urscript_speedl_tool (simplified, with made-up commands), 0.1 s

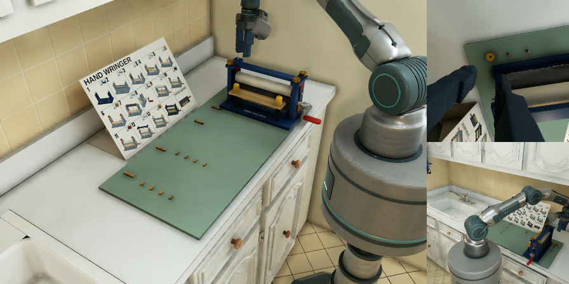R 119 666 1489, -6 99 -10, 50 -6 -86, 33. Base. Camera 852, -1 60 80, 100 2 0

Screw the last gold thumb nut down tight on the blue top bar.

speedl(in_tool([0.017, -0.014, 0.191, -0.11, -0.01, -1.43]), a=5)
rq_move(162)
set_base([0.000, 0.000, 0.00])
